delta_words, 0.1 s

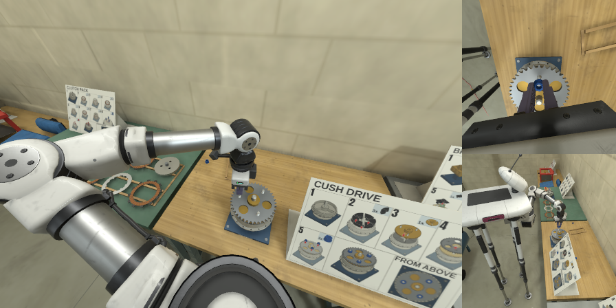R 30 446 308, 0 100 0, 11 0 99, 16. Base. Camera 1468, 0 68 73, 100 0 0

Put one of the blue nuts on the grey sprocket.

R right 1 down 14 ccw 1 close 16 B500500500
